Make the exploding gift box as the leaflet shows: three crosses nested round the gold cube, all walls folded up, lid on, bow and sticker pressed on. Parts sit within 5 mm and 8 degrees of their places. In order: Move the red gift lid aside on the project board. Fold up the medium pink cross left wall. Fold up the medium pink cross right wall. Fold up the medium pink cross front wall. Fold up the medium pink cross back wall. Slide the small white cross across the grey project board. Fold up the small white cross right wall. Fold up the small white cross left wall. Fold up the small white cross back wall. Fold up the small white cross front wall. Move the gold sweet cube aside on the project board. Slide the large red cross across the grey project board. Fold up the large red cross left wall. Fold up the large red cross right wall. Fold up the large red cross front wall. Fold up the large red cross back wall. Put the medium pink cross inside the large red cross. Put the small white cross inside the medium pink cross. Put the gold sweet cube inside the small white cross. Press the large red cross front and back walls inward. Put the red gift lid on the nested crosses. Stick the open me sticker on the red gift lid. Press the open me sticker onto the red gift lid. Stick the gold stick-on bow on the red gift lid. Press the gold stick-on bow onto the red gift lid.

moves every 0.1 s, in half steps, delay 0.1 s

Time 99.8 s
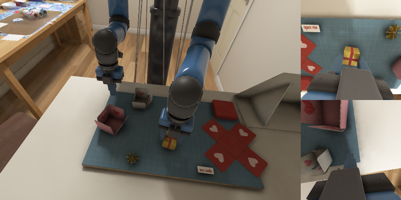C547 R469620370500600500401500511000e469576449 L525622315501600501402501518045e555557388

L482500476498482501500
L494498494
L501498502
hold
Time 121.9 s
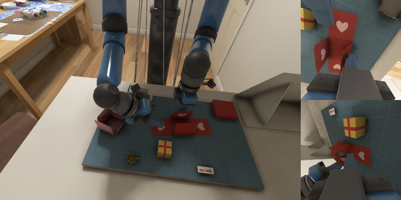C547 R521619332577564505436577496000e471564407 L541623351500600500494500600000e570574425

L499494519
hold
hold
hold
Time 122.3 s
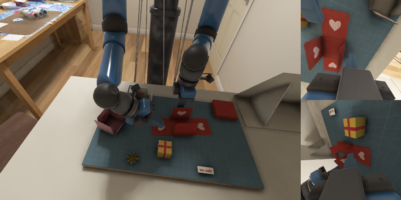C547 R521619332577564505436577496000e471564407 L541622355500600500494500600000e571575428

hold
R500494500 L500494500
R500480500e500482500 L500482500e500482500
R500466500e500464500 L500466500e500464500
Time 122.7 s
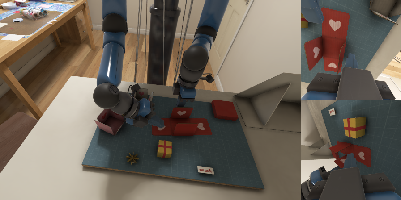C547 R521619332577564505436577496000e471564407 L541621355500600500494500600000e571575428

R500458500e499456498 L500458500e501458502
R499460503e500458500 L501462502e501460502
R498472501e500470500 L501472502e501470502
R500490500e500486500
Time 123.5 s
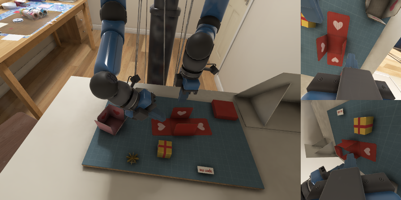C547 R521609332577564504436577496000e471554407 L541612355500600500494500600000e571565428

R497498499499500507500 L501496497500500500532
R487494484498500530500 L500486484
R476490470498498554500 L503478469500498500500
R471488463496498564500 L506484460
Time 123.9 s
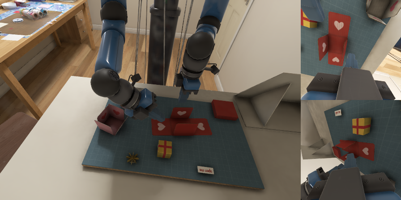C547 R519609331570572504428570496000e472554407 L541610354500600500494500600000e571565427

R470490462495500566500 L507494455
R471490463495500566500 L507502455
R472490465498500563500 L506506460
R477490474497500549500 L506508469
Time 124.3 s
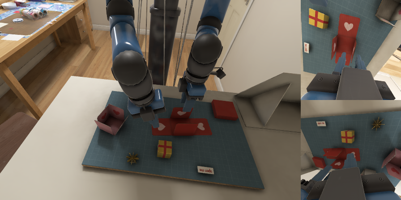C547 R513607322528596502404528494000e480549400 L542609344500600500494500600032e569563418

R483492482497500536500 L504512477497500499505
R491496491499500519500 L501532490
L499546498500500500540
L499532503500500500540
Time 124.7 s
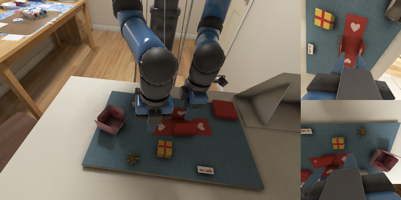C547 R509605318500600500400500494000e486543394 L543613339500600500493500600037e568562415

L500508500498500501531
L500500500
L500500500500500500500
hold
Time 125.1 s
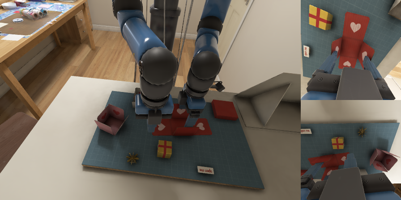C547 R509605318500600500400500493000e486543394 L543617339500600500493500600082e568562415

hold
hold
L500470500
R504502503 L503444501500496500460
R514512513500500491500 L521454500500474500460
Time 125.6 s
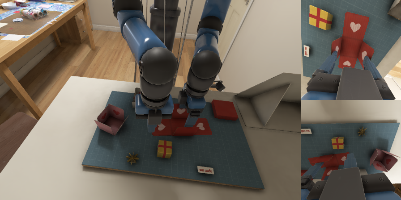C547 R509605318500600500400500493000e486543394 L543615339500600500494500600082e568562415

R527522524501500481500 L540478503500450500460
R531526528501500477500 L548496504500438500500
R534526529501500477500 L548508504500436500460
R532528530501500477500 L548520504502438499460
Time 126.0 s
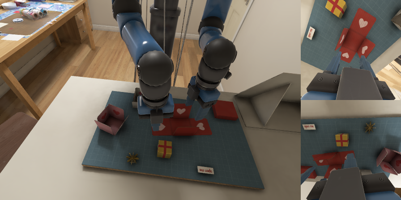C547 R515610323514599501401514494000e484548400 L551609340500600499456500590045e571563417

R531528528501500477500 L548526504502438499460
R531528528501500477500 L548532504499438498460
R531528528501500477500 L548536504499438498462
R532528530501500477500 L548538504500438500500
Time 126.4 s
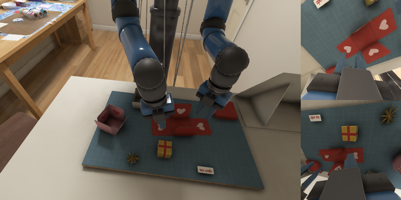C547 R521616329529596502404529494000e482551404 L561614340500600500423500564024e573563419

R532528530501500477500 L548540504500438500500
R531528528502500478500 L548538504500438500500
R531526527502502478500 L545534503499440498500
R526522522501502481500 L536526503499452498500
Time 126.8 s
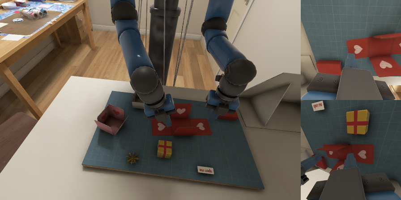C547 R529622335545589503411545494000e481554409 L571623341500600500402500521000e575564421

R518514515501500486500 L526516502500466500500
R509506509 L514506501500482500500
hold
hold
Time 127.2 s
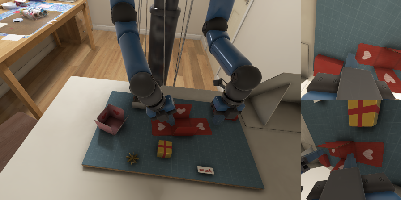C547 R533626339554584503416554495000e480555411 L578627341500600500400500493000e576564421

hold
hold
R509516500 L496516497500502500500
R516532500500502500500 L493532495
R512532500 L493528495500502500500
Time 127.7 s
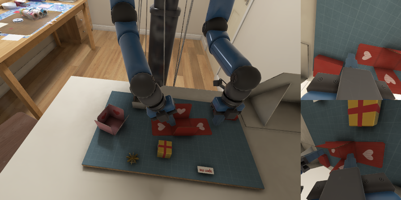C547 R534627339554584503416554495000e481555410 L577628341500600500400500494000e576564421

R504520500 L495516498
R500510500 L491508500
L487502501
L490500499
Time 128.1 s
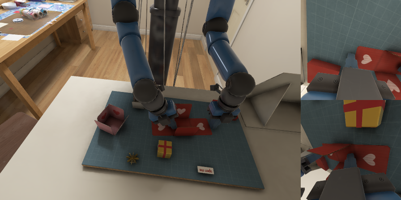C547 R535631339554584503416554496000e482554408 L576633341500600500400500495000e576564420

L495498498
L495490498
L495480498
L490466499
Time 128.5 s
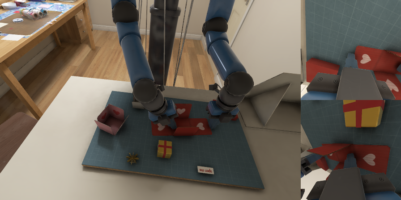C547 R535631339554584503416554496000e482554408 L575632341501600500400501495000e575564420

L483456498
L474450498
L464450497499500503500
L451462497500500513500
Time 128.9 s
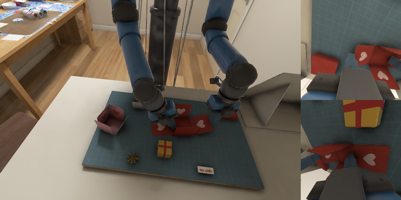C547 R535631339554584503416554496000e482554408 L572623341501600500400501495000e575564420

L441480496500500525500
L436498496498500530500
L439504497498500530500
R501504502500500500500 L448510497499500532500
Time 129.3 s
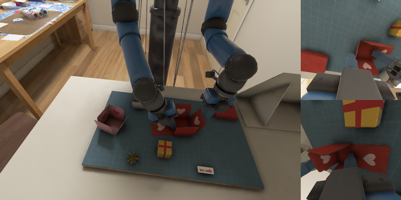C547 R535631339554584503416554496000e482554409 L560618340486599499401486495000e574564420

L457514496498500530500
L462518498499500519500
L465520499499500507500
L474518498
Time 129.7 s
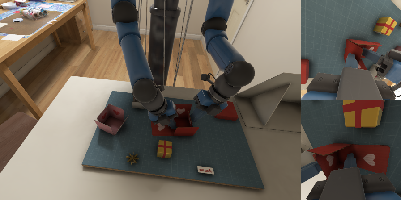C547 R535631339554584503416554496000e482554409 L550621339467594499406467495000e574564420

R496500502 L486514499
R476474502 L493512499
R452442499 L495512498499500498500
R442422498 L491516500500500484500
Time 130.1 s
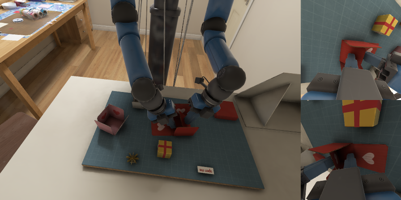C547 R533629339554584503416554496000e480555411 L546624339466594499406466495000e574564419

R440418499 L488524502502500470500
R447436499 L489528501502500462500
R462458498 L496528500502500462500
R481480499 L499514498501500472500
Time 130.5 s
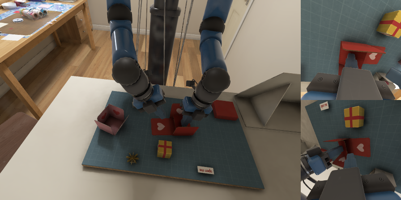C547 R520613338554584502416554496000e475558415 L544629339485599500401485495000e571563417

L500504500499500482500
hold
hold
hold
